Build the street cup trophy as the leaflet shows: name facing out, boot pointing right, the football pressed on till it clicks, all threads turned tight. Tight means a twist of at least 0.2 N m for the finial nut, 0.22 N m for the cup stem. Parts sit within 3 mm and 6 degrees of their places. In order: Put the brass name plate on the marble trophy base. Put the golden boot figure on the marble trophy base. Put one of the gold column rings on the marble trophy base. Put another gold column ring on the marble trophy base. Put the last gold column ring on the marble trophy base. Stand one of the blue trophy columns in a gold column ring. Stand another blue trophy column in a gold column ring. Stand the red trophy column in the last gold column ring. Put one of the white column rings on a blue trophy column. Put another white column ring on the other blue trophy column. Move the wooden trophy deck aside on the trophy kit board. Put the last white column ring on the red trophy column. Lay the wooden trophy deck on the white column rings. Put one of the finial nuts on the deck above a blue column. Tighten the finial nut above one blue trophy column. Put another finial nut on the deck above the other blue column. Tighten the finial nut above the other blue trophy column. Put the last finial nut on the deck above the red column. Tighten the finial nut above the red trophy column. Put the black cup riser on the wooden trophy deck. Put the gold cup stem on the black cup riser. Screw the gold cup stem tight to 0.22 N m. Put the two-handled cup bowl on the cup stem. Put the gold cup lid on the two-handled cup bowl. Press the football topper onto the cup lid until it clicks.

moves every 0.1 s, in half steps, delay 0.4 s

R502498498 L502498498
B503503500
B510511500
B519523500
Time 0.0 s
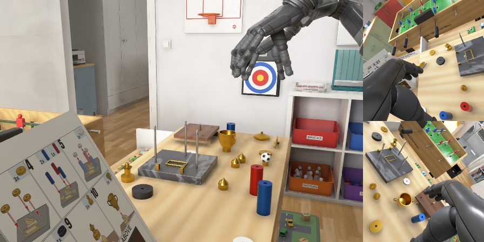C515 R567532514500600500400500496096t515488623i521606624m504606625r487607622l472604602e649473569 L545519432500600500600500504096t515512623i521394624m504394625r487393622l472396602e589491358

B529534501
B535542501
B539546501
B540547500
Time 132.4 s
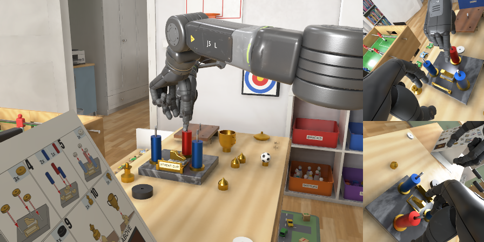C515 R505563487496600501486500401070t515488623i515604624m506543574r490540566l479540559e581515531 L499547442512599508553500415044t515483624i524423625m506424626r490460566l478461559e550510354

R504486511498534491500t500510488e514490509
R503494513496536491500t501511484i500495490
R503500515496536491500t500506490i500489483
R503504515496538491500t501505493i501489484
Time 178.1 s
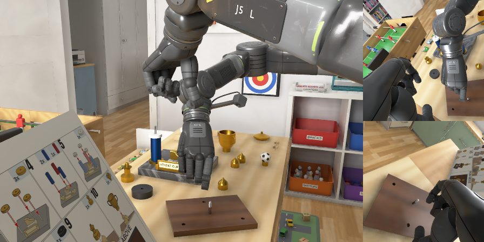C515 R514581413501600501504500400029t516516607i516578607m506544574r490540566l479539559e553520498 L501532395512599508553500415027t516483607i516424608m506456574r490460566l479461560e558507317

hold
R502498500
hold
hold
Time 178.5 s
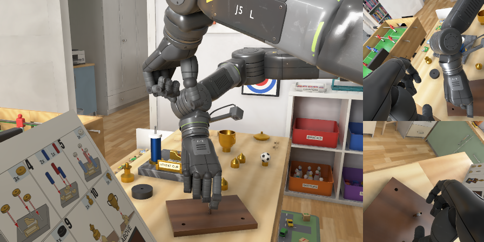C515 R515586407500600501517500402029t516516607i516578607m506544574r490540566l479539559e550522492 L501532395512599508553500415027t516483607i516424608m506456574r490460566l479461560e558507317

Rt500502499i500497500
Rt501508499i501492500
Rt501512500i501488501
Rt501505499i501496499m500500499r500500499
Rt500497500i500499500m499500500r500499500
Rt501500500i500498500
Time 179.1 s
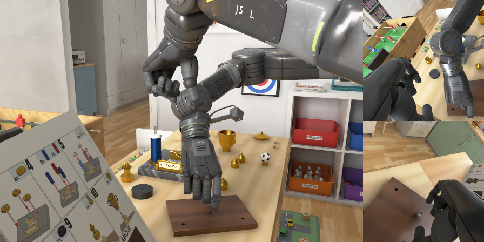C515 R515586407500600500517500401027t516517606i516576607m506544574r490540566l479539559e550522492 L501532395512599508553500415027t516483607i516424608m506456574r490460566l479461560e558507317

Rt500499501m500500501
Rt500503500
Rt500504500i500498500r500501500
Rt500509497i501492496m500500498r500501499l500500499
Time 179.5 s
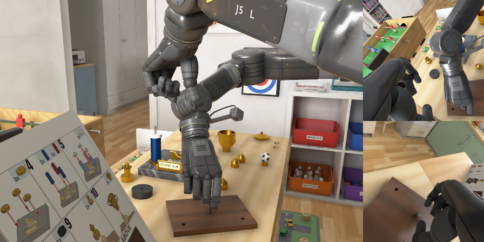C515 R515586407500600500517500401019t517522606i517569608m506544574r490540566l479539559e550522492 L501532395512599508553500415027t516483607i516424608m506456574r490460566l479461560e558507317

Rt500501500i500499500m499500500r500501500l500500501
Rt500501499i500497499m500500499l501500500
Rt500498502i499503502m500500501l500500501
Rt500500501
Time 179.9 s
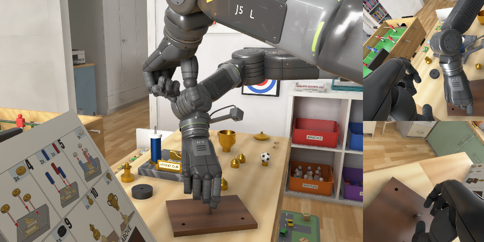C515 R515586407500600500517500401011t517528606i518565607m506544574r490540566l479539559e550522492 L501532395512599508553500415027t516483607i516424608m506456574r490460566l479461560e558507317

hold
Ri500501500
hold
hold
R502516500
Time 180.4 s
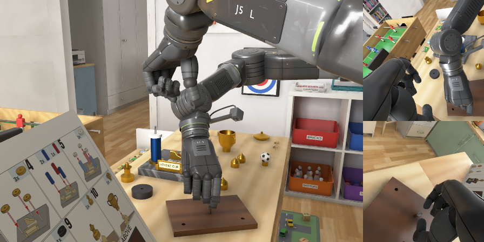C515 R515586407500600500517500401011t517528607i518565608m506543574r490541566l478539560e550522492 L501532395512599508553500415027t516483607i516424608m506456574r490460566l479461560e558507317

R504534499500498500500
R504538499
R504524499
R502510500
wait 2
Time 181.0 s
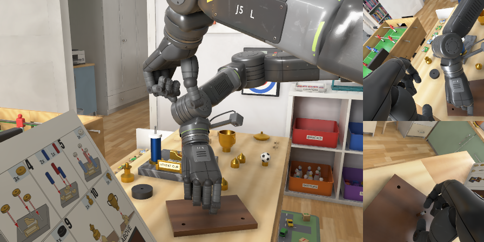C515 R515592407500600500518500402011t517528607i518565608m506543574r490541566l478539560e550526492 L501532395512599508553500415027t516483607i516424608m506456574r490460566l479461560e558507317

hold
Rt500505500i500495500
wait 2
Ri501495500
Ri501495500
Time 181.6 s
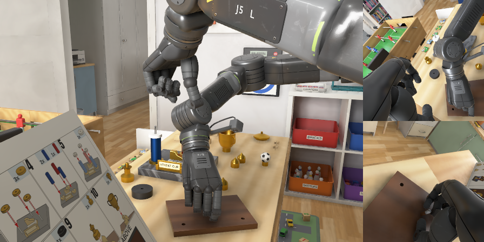C515 R515593407500600500518500402010t517529607i518565608m506543574r490541566l478539560e551526491 L501532395512599508553500415027t516483607i516424608m506456574r490460566l479461560e558507317

Rt501502500i501495500
Rt500503500i500495500
Rt500503500i500495500
Rt500503500i500495500
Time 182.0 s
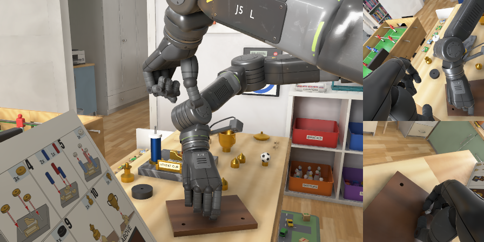C515 R515593407500600500518500402002t517534607i519558608m506543574r490541566l478539560e551526491 L501532395512599508553500415027t516483607i516424608m506456574r490460566l479461560e558507317

Rt500503499i500500499
Rt501507495i502492494m500500499r500500499l501500499
Rt502515490i503485489m500500497r500500497l501500497
Rt503520485i505479484
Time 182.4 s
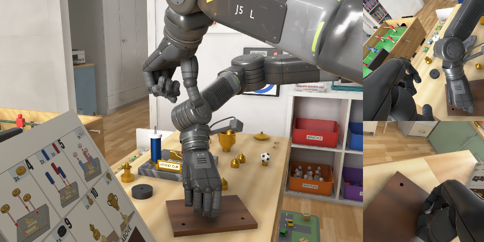C515 R515593407500600500518500402000t517536607i519554609m506543574r490541566l478539560e551526491 L501532395512599508553500415027t516483607i516424608m506456574r490460566l479461560e558507317

Rt503520486i504480485m500500497r500500497l501500497
R502494500t502517489i503482488m500500497r500500497l501500497
R502490500t502513492i503486491m500500497
R502476500t502509495i502490494m500500497r500500497l500500498
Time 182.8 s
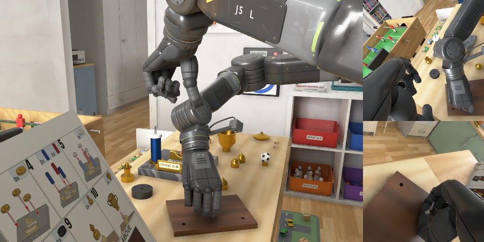C515 R515593407500600500518500402000t517537606i519553608m506543571r490541563l479539557e551526491 L501532395512599508553500415027t516483607i516424608m506456574r490460566l479461560e558507317

R502458500m500500497r500500497l500500498e499476504
R501432504500502502500m500500497l500500498e500462510
R499408512m500500497r500501497l500501498e504450517
R496396528500506500500t502512493i503488492m500500497e510448527
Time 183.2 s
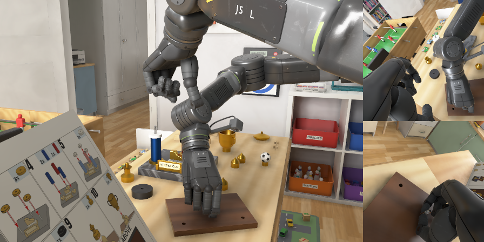C515 R515591407500600500518500402000t517537606i519553608m506544568r490540561l479539555e551526492 L501532395512599508553500415027t516483607i516424608m506456574r490460566l479461560e558507317

R490396545500510500500t502514491i503486490m500501498l500501499e517450536
R488408565500516498500t503516489i504484488r500501499l500501499e524458548
R483418578500518500500t503518488i504482487m500501499e531464556
R483432588500520500500t503520486i505480485r499501499l500501499e535472557
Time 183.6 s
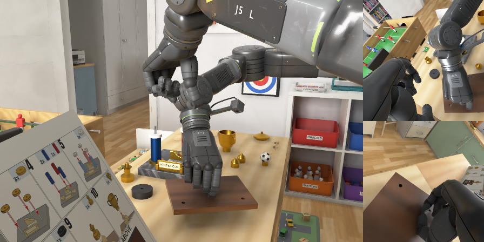C515 R514574410500600500515500401000t518537606i519553608m506544564r490541557l479540552e552517495 L501532395512599508553500415027t516483607i516424608m506456574r490460566l479461560e558507317

R481442596500522500500t503521485i505480484r499501499e539478558
R480454602500524498500e539484554
R477462604500524500500e542488552
R477470605500524500500e541494548
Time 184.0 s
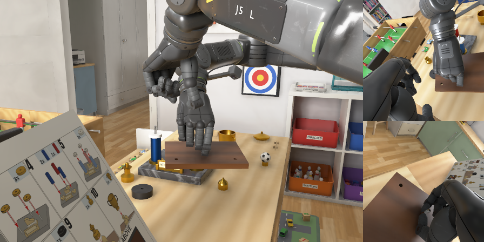C515 R511560423500600500505500400000t518537606i519553608m506545563r490542556l478541551e557510506 L501532395512599508553500415027t516483607i516424608m506456574r490460566l479461560e558508317

R476476607500524500500e543496546
R478482608500526498500
R476486607502526500500
R477492604502524500500
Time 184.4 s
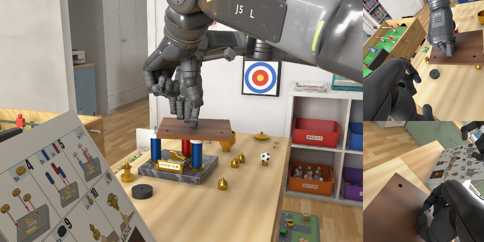C515 R506552446500600499486499401000t518538606i519553608m506545563r490542556l478542551e566507517 L501532395512599508553500415027t516483607i516424608m506456574r490460566l479461560e558507317

R479496596502522500500
R486504575500518500500e519502516
R492512545500512500500
R498514520
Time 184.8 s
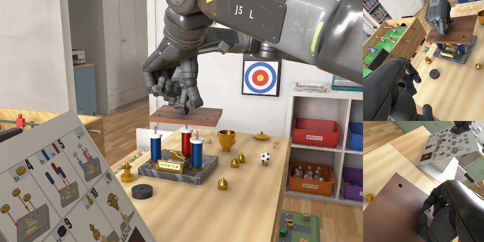C515 R502551465500600499472499404000t518538606i519553608m506545563r490542556l478542551e574508525 L501532395512599508553500415027t516483607i516424608m506456574r490460566l479461560e558507317

R501508504502502500500
hold
hold
R502496498
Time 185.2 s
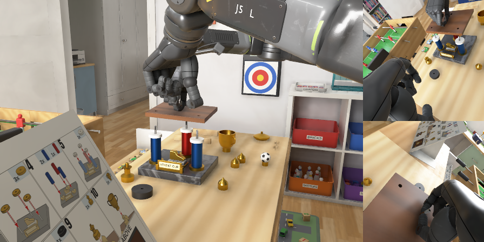C515 R499553476500600499463499407000t518538606i519553608m506545563r490542556l478542551e577509528 L501532395512599508553500415027t516483607i516424608m506456574r490460566l479461560e558507317

R500498498
R499510496494500501500
R497520493488500499500
R499520496488502499500
hold
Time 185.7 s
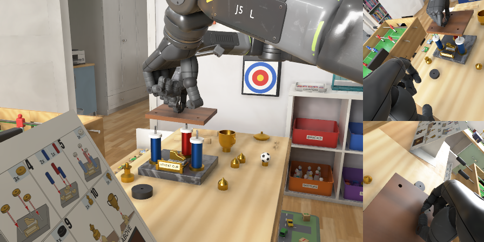C515 R499554476500600500463500407000t518538606i519553608m506545563r490542556l478542551e577509528 L501532395512599508553500415027t516483607i516424608m506456574r490460566l479461560e558507317

R502496498
hold
hold
hold
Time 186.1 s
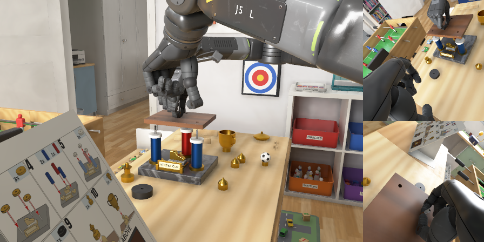C515 R498557475500600493462493408000t517538606i519553608m506545563r490542556l478542551e577512528 L501532395512599508553500415027t516483607i516424608m506456574r490460566l479461560e558507317

hold
R503496497
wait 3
R502502498498498502500
R502508498493498503500
